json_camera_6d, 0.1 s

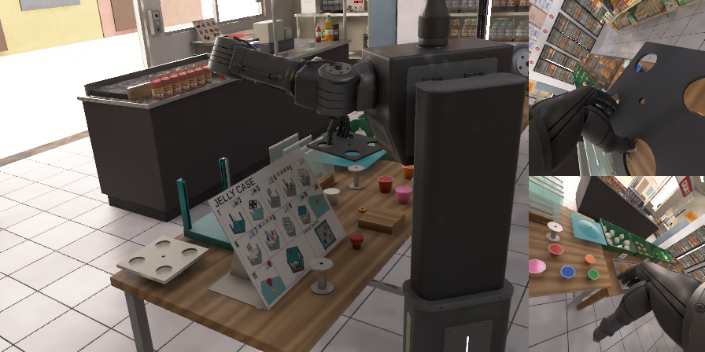R 658 -187 1595, 8 93 37, -16 -35 92, 81, tips 13 -10 103, 18 89 104, 3 90 105, -11 90 102, -24 88 86. L 223 -113 1581, -6 86 51, -76 29 -58, 53, tips 13 -6 104, 17 -72 105, 4 -72 105, -11 -68 102, -23 -67 92. Base. Camera 763, -8 -93 -37
{"right": {"position": [0.658, -0.187, 1.595], "rotation": [-0.984, 0.131, -0.117, -0.157, -0.352, 0.923], "gripper": 0.081, "thumb": [0.013, -0.010, 0.103], "index": [0.018, 0.089, 0.104], "middle": [0.003, 0.090, 0.105], "ring": [-0.011, 0.090, 0.102], "little": [-0.024, 0.088, 0.086]}, "left": {"position": [0.223, -0.113, 1.581], "rotation": [0.644, 0.424, -0.637, -0.762, 0.286, -0.581], "gripper": 0.053, "thumb": [0.013, -0.006, 0.104], "index": [0.017, -0.072, 0.105], "middle": [0.004, -0.072, 0.105], "ring": [-0.011, -0.068, 0.102], "little": [-0.023, -0.067, 0.092]}, "base": [0.000, 0.000, 0.000]}

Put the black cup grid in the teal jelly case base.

{"right": {"position": [0.659, -0.187, 1.595], "rotation": [-0.985, 0.131, -0.117, -0.156, -0.352, 0.923], "gripper": 0.081, "thumb": [0.013, -0.010, 0.103], "index": [0.018, 0.089, 0.104], "middle": [0.003, 0.090, 0.105], "ring": [-0.011, 0.090, 0.102], "little": [-0.024, 0.088, 0.086]}, "left": {"position": [0.188, -0.150, 1.581], "rotation": [0.598, 0.431, -0.676, -0.800, 0.271, -0.535], "gripper": 0.039, "thumb": [0.013, -0.040, 0.097], "index": [0.017, -0.051, 0.102], "middle": [0.003, -0.061, 0.103], "ring": [-0.010, -0.063, 0.101], "little": [-0.023, -0.067, 0.092]}, "base": [0.000, 0.000, 0.000]}
